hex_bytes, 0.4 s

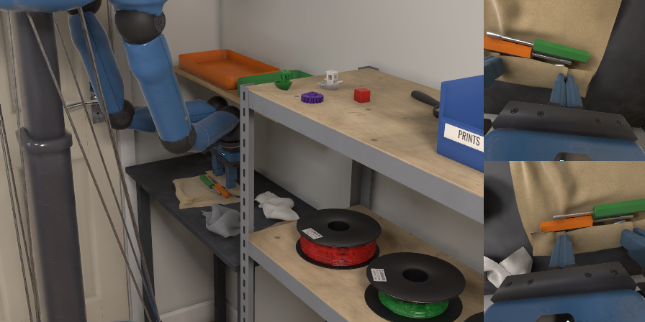R -36 867 2032, 0 100 0, -46 0 89, 0. L -81 867 2138, 0 100 0, -46 0 89, 5. Base. Camera 899, 0 36 93, 100 0 0

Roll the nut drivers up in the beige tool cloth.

7FC81F7F4800800800F857FC7E07FB800800800F26800800800
